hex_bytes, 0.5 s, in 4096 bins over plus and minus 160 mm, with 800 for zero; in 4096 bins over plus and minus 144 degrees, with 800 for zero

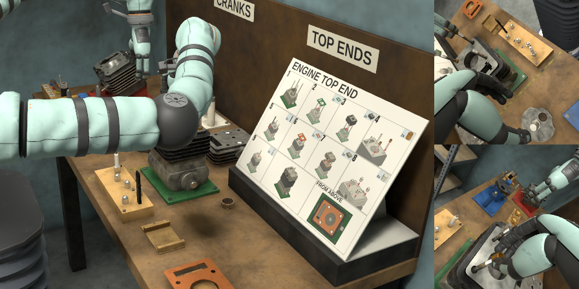R -95 460 1143, -4 100 -1, -46 -1 89, 4, tips 13 32 104, 20 49 105, 5 48 105. L -203 445 1356, -22 90 38, -40 -44 81, 48, tips 13 -9 105, 20 -70 105, 5 -70 105. Base. Camera 1477, 1 44 90, 100 -2 0

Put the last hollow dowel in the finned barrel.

7EF7F797080E806803FFF800800800800800800800800800800800800800800800672800800800800800800800800800800800800
